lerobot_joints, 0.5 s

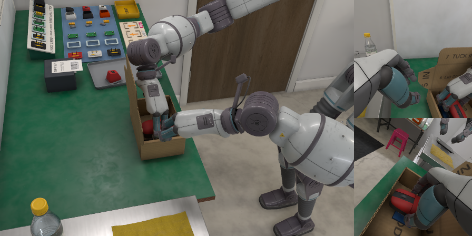R joints 74 21 -55 76 79 -74 -50, 756 34 857, -1 0 -100, 0 100 0, 52, tips 22 22 153, 30 93 155, 6 94 155. L joints 52 53 -29 112 54 -52 54, 748 224 1020, 17 -56 -81, -99 -10 -14, 31, tips 21 -33 153, 29 -83 155, 6 -84 155. Torso joints 492. Base. Camera 980 913 1731, -23 -70 -68, -96 26 6
{"right_j1.pos": 74.1, "right_j2.pos": 20.7, "right_j3.pos": -54.7, "right_j4.pos": 76.4, "right_j5.pos": 79.4, "right_j6.pos": -73.9, "right_j7.pos": -50.0, "right_grip.pos": 43, "right_thumb_x.pos": 21.6, "right_thumb_y.pos": 21.7, "right_thumb_z.pos": 153.1, "right_index_x.pos": 29.5, "right_index_y.pos": 93.4, "right_index_z.pos": 154.7, "right_middle_x.pos": 5.5, "right_middle_y.pos": 94.4, "right_middle_z.pos": 154.5, "left_j1.pos": 51.7, "left_j2.pos": 53.1, "left_j3.pos": -28.8, "left_j4.pos": 112.2, "left_j5.pos": 53.9, "left_j6.pos": -51.9, "left_j7.pos": 53.8, "left_grip.pos": 26, "left_thumb_x.pos": 21.5, "left_thumb_y.pos": -32.5, "left_thumb_z.pos": 153.1, "left_index_x.pos": 29.4, "left_index_y.pos": -83.5, "left_index_z.pos": 154.6, "left_middle_x.pos": 5.5, "left_middle_y.pos": -84.0, "left_middle_z.pos": 154.6, "t1.pos": 492.1, "forward.pos": 0.0, "left.pos": 0.0, "turn_left.pos": 0.0}

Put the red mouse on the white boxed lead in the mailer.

{"right_j1.pos": 74.1, "right_j2.pos": 20.7, "right_j3.pos": -54.7, "right_j4.pos": 76.4, "right_j5.pos": 79.4, "right_j6.pos": -73.9, "right_j7.pos": -50.0, "right_grip.pos": 50, "right_thumb_x.pos": 21.4, "right_thumb_y.pos": 17.4, "right_thumb_z.pos": 153.3, "right_index_x.pos": 29.6, "right_index_y.pos": 98.2, "right_index_z.pos": 154.9, "right_middle_x.pos": 5.4, "right_middle_y.pos": 99.0, "right_middle_z.pos": 154.8, "left_j1.pos": 51.7, "left_j2.pos": 53.1, "left_j3.pos": -28.7, "left_j4.pos": 112.2, "left_j5.pos": 53.9, "left_j6.pos": -51.9, "left_j7.pos": 53.8, "left_grip.pos": 26, "left_thumb_x.pos": 21.6, "left_thumb_y.pos": -33.1, "left_thumb_z.pos": 153.1, "left_index_x.pos": 29.5, "left_index_y.pos": -83.9, "left_index_z.pos": 154.6, "left_middle_x.pos": 5.5, "left_middle_y.pos": -84.7, "left_middle_z.pos": 154.7, "t1.pos": 492.1, "forward.pos": 0.0, "left.pos": -0.1, "turn_left.pos": 0.0}
